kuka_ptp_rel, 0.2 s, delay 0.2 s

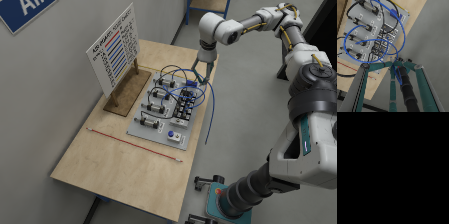R joints 84 82 -73 138 100 -99 -122, 373 -344 1140, -3 2 -100, -100 3 3, 4, tips 0 -8 200, 7 5 200, -7 4 201. Torso joints 491. Base. Camera 330 331 1841, 18 -53 -83, -95 -31 -1

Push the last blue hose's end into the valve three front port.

PTP_REL {A1 -2.22, A2 -0.21, A3 -1.24, A4 -0.90, A5 -2.78, A6 2.34, A7 -0.50}
GRIP(0.0)
